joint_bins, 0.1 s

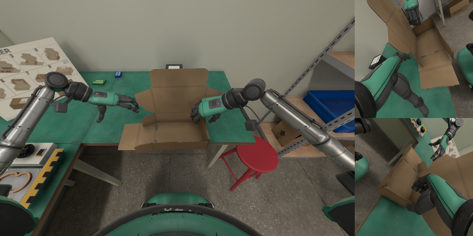R joints 36 50 -36 119 77 -70 -47, 426 -112 903, 23 1 -97, 1 100 1, 44, tips 15 18 124, 21 76 125, 4 76 125, -12 77 122, -28 78 109. L joints 23 49 -8 103 87 -85 -50, 451 255 903, -3 -8 -100, -33 94 -7, 96, tips 18 34 109, 24 -125 112, 4 -130 108, -12 -131 105, -31 -125 83. Torso joints 263. Base. Head 0 46. Camera 125 0 1309, 62 0 -79, 0 -100 0

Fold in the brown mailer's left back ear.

133 125 127 125 134 120 132 114 128 128 128 128 128 128 128 128 128 128 128 128 128 128 128 140 125 121 112 133 116 104 255 128 128 128 128 128 128 128 128 128 128 128 128 128 128 128 128 128 128 128 128 128
